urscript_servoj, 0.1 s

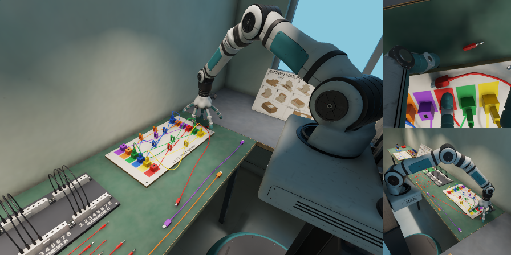R joints 33 63 74 2 43 -145, 593 -346 808, 0 2 -100, -35 94 2, 111, tips 0 -28 146, 111 -36 129, 69 94 130, -26 36 152, -110 -36 130. Torso joints 735. Base. Camera 162 532 1367, 41 -74 -54, -85 -52 7
servoj([0.5842, 1.0933, 1.2988, 0.0280, 0.7552, -2.5289])
rq_move(77)
set_thumb([0.000, -0.028, 0.146])
set_index([0.111, -0.036, 0.129])
set_middle([0.069, 0.094, 0.130])
set_ring([-0.026, 0.036, 0.152])
set_little([-0.110, -0.036, 0.130])
set_torso([0.735])
set_base([0.000, 0.000, 0.0000])

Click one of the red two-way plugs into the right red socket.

servoj([0.5960, 1.1049, 1.2669, 0.0266, 0.7767, -2.5385])
rq_move(76)
set_index([0.112, -0.036, 0.129])
set_middle([0.069, 0.095, 0.129])
set_little([-0.111, -0.036, 0.129])
